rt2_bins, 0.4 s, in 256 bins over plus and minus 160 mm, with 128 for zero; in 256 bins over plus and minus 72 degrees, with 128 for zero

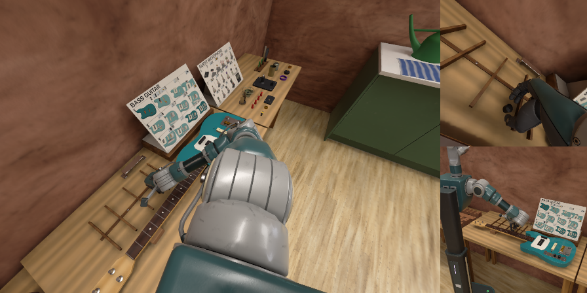R 436 -292 29, 0 0 -100, 97 -26 0, 32, tips 15 23 124, 24 71 125, 6 70 125, -10 40 66, -21 39 59. Base. Head -74 53. Camera 72 -77 770, 16 -58 -80, -96 -27 0

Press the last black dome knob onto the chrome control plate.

0 128 128 120 128 128 128 219 128 133 128 127 124 128 128 123 128 128 128 128 128 128 128 128 128 128 128 128
